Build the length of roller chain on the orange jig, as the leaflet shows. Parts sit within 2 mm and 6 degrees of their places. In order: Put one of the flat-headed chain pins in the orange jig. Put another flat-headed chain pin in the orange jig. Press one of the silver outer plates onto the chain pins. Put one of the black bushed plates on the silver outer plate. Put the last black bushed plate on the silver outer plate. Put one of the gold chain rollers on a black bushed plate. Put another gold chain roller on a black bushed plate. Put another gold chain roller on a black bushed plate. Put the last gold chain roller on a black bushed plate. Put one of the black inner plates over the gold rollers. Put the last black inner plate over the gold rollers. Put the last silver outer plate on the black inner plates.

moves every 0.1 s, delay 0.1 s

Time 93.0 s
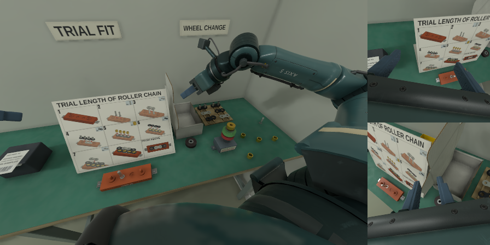C542 R503556351440570539555500584033e607536310 L388545307510571570599500486110e371529197 E471542

R556500514500512500500
R557500512500513499500
R557500511500514499500e518509462
R558500510500514500500e514511463 Le500499500
R558500511500514500500
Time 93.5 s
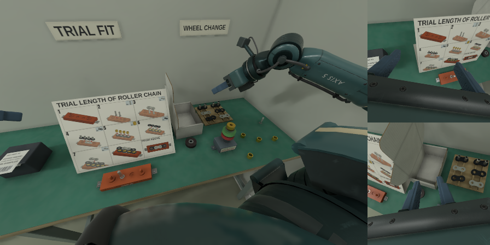C542 R533555358451570552572500569033e620539289 L388544307510571570599500486110e371529197 E471542

R557500512500514500500
R557501513500514499500
R556500514500514499500e504505479
R557501516500514500500e503504482
R557502517500514500500e502502486
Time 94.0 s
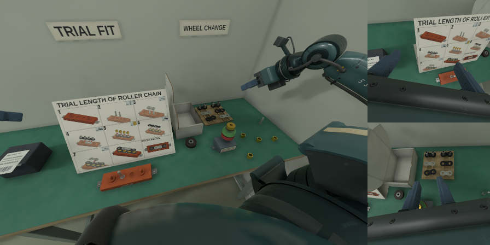C542 R563556365465570563587500549033e624543273 L388545307510571570599500486110e371529197 E471542

R554509517500514499500e501502490
R548521516500514499500e501502491
R541532515501512500500e501503489
R533542512501510500500
R528547511500509499500
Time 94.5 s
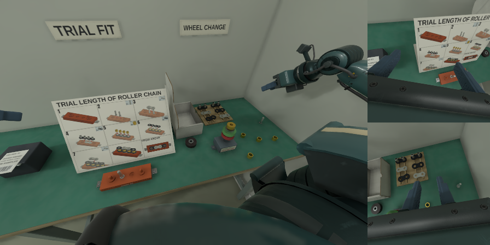C542 R590564375481570569597500526033e625544267 L388544307510571570599500486110e371528197 E471542

R526550510500509499500
R525550510500508500500e500501502
R525550510500508500500e499503508
R525549510500508500500e499502510
R524547510501508500500e498503514
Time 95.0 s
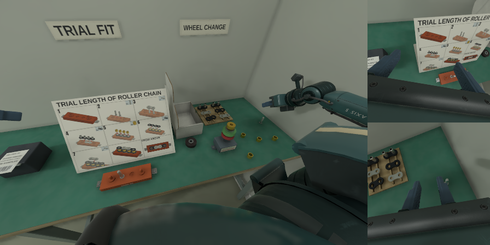C542 R604590381493570571599500511033e625544267 L388544307510571570599500486110e371528197 E471542

R522542508500507499500
R517532506500506499500
R511521503500504500500
R504509502
hold
